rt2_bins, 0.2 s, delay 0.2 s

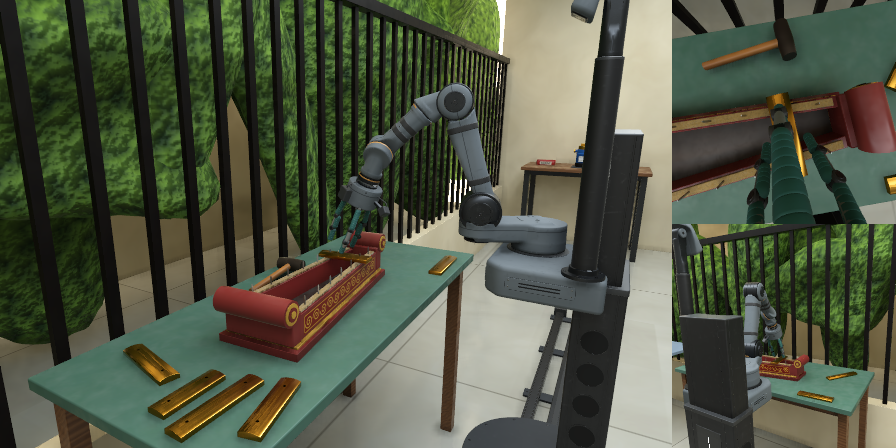R 581 146 142, 39 2 -92, 51 -84 20, 65. Base. Camera -100 1303 526, 50 -83 -24, -86 -52 -1

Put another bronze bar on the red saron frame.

0 136 112 139 128 130 121 125 128 128 128
